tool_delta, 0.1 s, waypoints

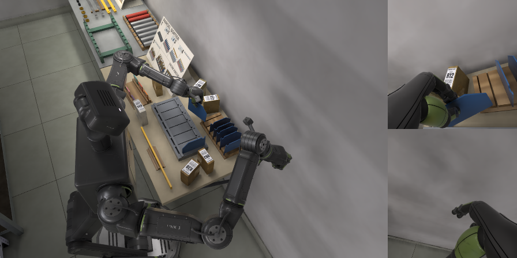R 296 950 541, 0 100 0, 98 0 21, 96, tips 15 -12 123, 23 106 124, 6 106 125, -10 40 66, -21 39 60. L 35 1162 1013, 6 100 -2, -66 2 -75, 0, tips 15 -39 124, 23 -53 125, 6 -54 125, -10 -42 56, -22 -42 51. Base. Camera 1326, 1 81 59, 100 -1 0

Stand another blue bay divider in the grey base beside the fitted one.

R500500500500500500500t500500500i500500500m500500500r500499500l501500500 L481526498500499548500t501491497i499505498m500503499r500501500l500500500 B500500500
